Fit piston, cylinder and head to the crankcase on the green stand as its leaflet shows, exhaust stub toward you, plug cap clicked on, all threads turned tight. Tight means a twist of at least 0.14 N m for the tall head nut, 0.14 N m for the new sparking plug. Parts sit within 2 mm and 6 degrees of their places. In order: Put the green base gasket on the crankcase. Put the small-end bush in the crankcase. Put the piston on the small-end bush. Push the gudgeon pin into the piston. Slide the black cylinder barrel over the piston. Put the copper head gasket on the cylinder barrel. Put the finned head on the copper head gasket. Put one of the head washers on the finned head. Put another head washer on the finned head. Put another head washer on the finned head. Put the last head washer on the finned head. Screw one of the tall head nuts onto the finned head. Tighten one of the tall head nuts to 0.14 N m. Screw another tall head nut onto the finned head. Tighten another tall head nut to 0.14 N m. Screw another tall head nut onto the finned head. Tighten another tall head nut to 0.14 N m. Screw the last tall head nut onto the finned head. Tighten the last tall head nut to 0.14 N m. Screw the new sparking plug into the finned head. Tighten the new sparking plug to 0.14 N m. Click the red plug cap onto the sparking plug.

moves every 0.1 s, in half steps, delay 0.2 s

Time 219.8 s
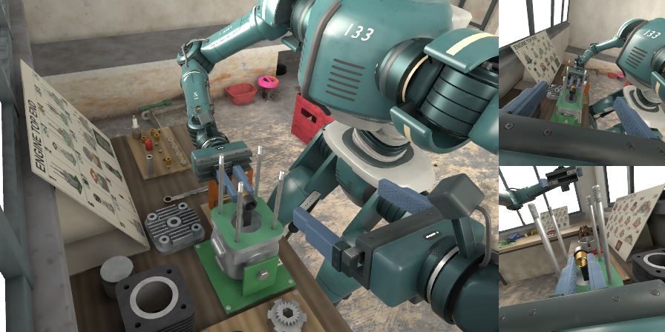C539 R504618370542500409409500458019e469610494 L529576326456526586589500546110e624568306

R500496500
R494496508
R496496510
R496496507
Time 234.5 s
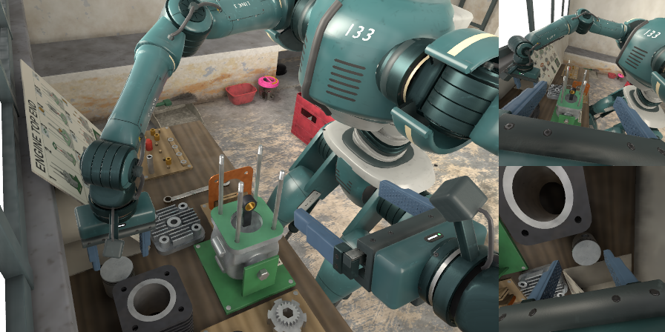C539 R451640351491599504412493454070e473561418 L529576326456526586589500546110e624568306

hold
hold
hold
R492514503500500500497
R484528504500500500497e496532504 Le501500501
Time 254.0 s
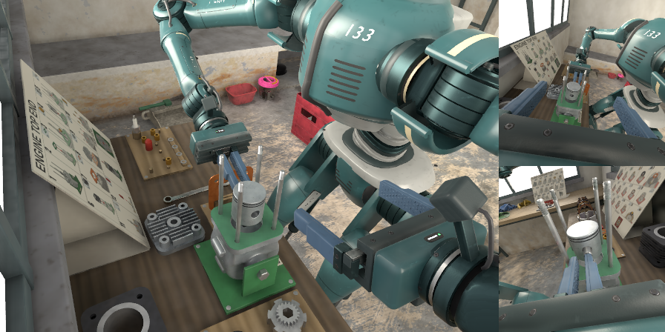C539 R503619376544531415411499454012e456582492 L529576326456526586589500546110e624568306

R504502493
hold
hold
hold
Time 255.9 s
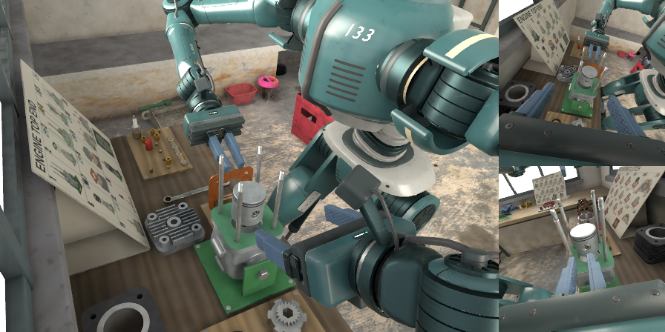C539 R498612386544530415411500454023e461581505 L516588326461552576588499547083e611564298

R474420545497500497540e531464554 L439554498469498483500
R474422545497500497540 L441554500469498483500e421480486
R476424544499500499540 L442552498469496483500e418472491
R479432541499500499540 L442552498466498483500e417476496
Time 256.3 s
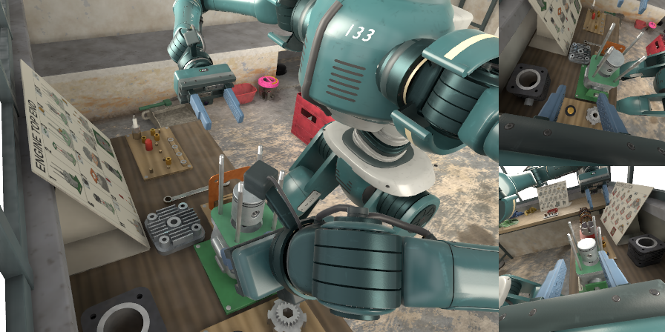C539 R493594397544528415411500454059e468574519 L502600326469573560588499547047e595561294

R483444534499500499534 L441554497466498483500e408482501
R484460524 L441556500468498482500
R491480511499500499500 L443554500470498482500
L443556500469498483500
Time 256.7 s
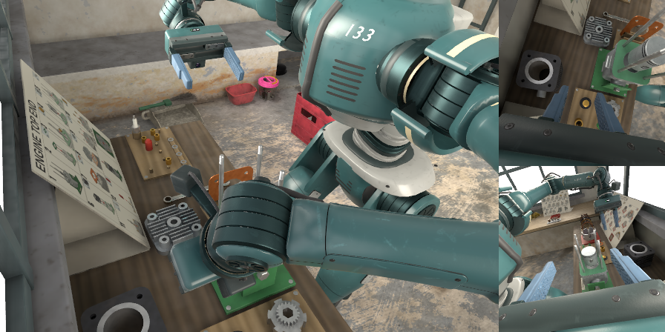C539 R488579406544527414411500455095e475568528 L489612325479590539587499549044e575556293

L445558498469498483500
L448558498469498483500
R500500500 L459550498473498484500
L473542501479498487500
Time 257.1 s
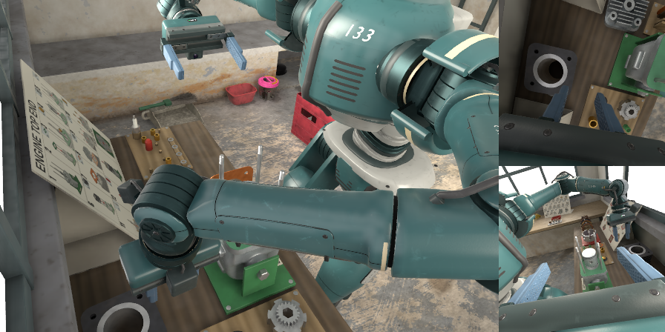C539 R487576407544526414411500455110e476567529 L477624325492598516586499550044e553554298

L486524500489500494500
hold
hold
hold
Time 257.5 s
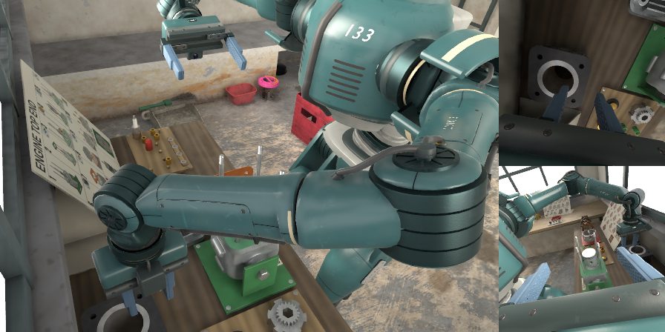C539 R487576407544526414411500455110e476567529 L470633325500600500586500551044e539556305

hold
hold
L497516500499500501497
L496532501497500500497
L496538501
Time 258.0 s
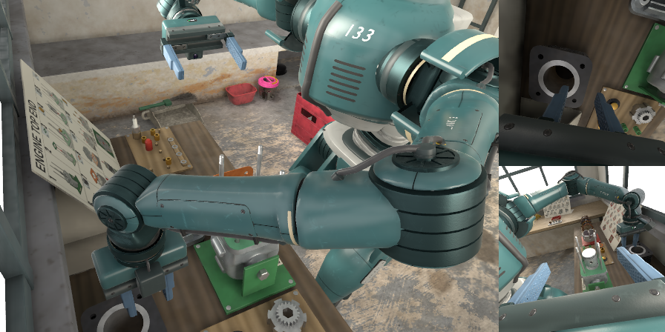C539 R487576407544526414411500455110e476567529 L470633325500600500586500551044e539556305

L497534500e487508507
L499532499e493510504
L499526499e496514501
L500516500
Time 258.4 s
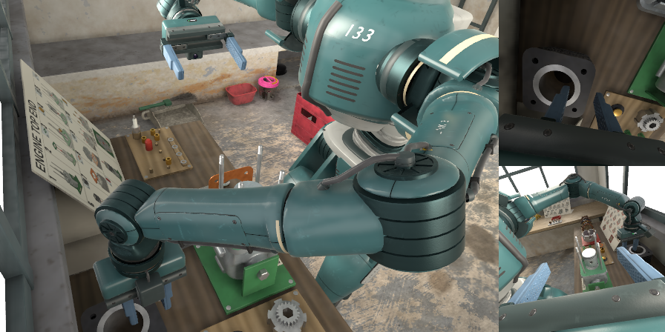C539 R487576407544526414411500455110e476567529 L469640325500600499586500551041e537558306

hold
hold
L500500500500500500474
hold
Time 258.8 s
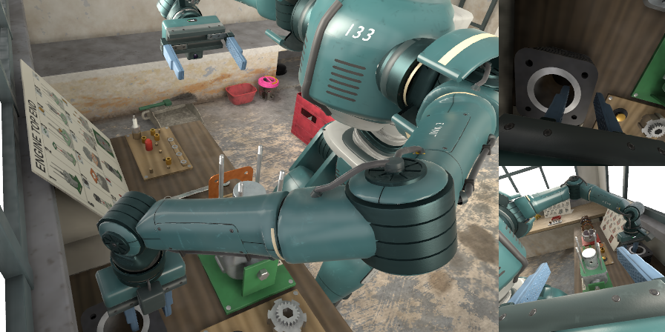C539 R487576407544526414411500455110e476567529 L469644325500600499586501551041e536560307

hold
hold
hold
hold
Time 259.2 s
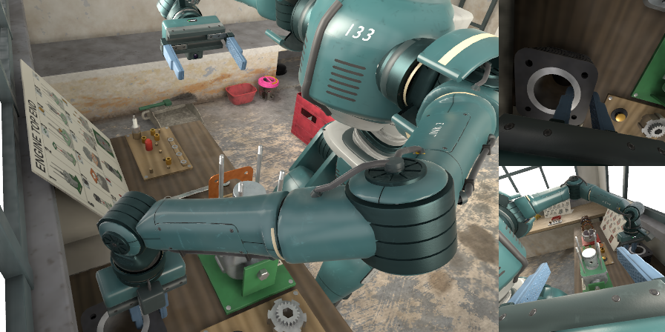C539 R487576407544526414411500455110e476567529 L469644325500600499586501551026e536560307

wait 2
L511488506
L523474511
L528450517500498500500
L524428518497492506500
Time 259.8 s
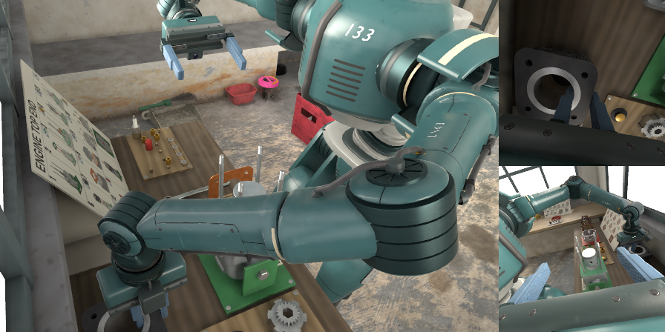C539 R487576407544526414411500455110e476567529 L470644325500600499586501551026e537560306

L511400514497482506500
L500392508497470506500
L493392510497464506500e513446504
L497398511497464503500e513448507
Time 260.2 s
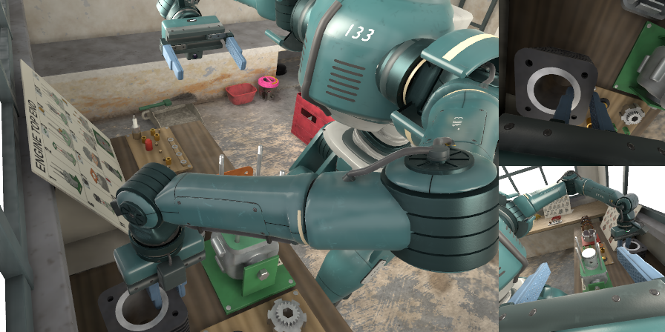C539 R487576407544526414411500454110e476567529 L476632329503600500582497557026e542553304

L499398516496466504500e511450509
L500400517496466504500e513452510
L504402521496464504500e510452513
L507404524497464503500e513452513
